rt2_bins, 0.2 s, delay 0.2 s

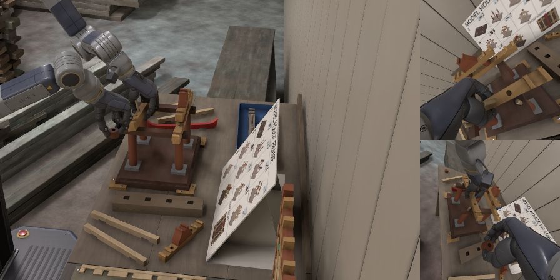R 442 -231 247, 0 0 -100, 70 72 0, 18, tips 15 29 124, 23 62 125, 7 63 125, -10 43 56, -22 42 51. L 470 -11 175, -10 7 -99, -99 -15 9, 9, tips 14 -33 124, 24 -56 126, 6 -57 125, -10 -41 65, -22 -39 58. Base. Camera 811 -1498 1026, -8 85 -52, 99 11 3

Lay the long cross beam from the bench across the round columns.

0 128 128 128 128 128 128 246 128 128 128 128 128 128 128 128 128 128 128 128 128 128 128 128 128 126 132 133 128 234 128 128 128 128 128 128 128 128 128 128 128 128 128 128 128 128 128 128
